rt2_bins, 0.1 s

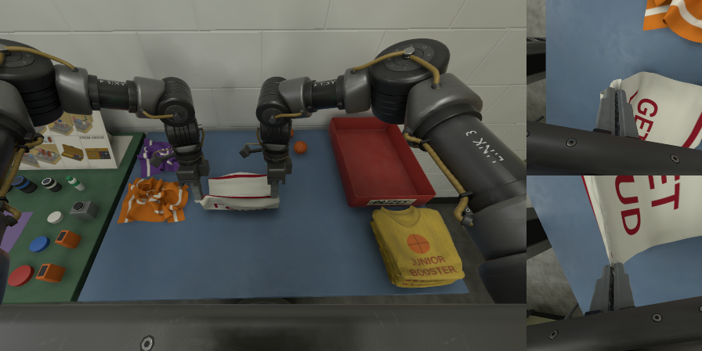R 458 -34 951, -34 -1 -94, 94 2 -34, 3. L 453 194 951, -34 -1 -94, 94 3 -34, 2. Base. Head 0 54. Camera 123 0 1510, 58 0 -81, 0 -100 0

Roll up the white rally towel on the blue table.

0 120 128 120 127 133 128 243 121 128 121 126 133 128 251 128 128 128 128 128
